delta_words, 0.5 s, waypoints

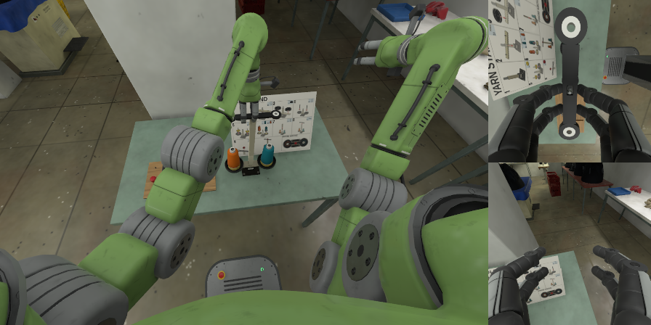R 392 307 572, 8 53 85, 100 0 -9, 71, tips 19 -43 146, 18 44 146, -18 44 147, -18 -44 147. L 13 466 484, 1 100 0, 8 0 -100, 16, tips 18 16 146, 18 -16 146, -18 -16 146, -18 16 146. Base. Camera 836, 0 85 53, 100 0 0

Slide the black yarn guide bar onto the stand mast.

R right 0 tipaway 0 open 1t500500500i500500500m500500500r500500500 L down 4 tipaway 0 open 1t500501500i500499500m500499500r500501500 B500500500
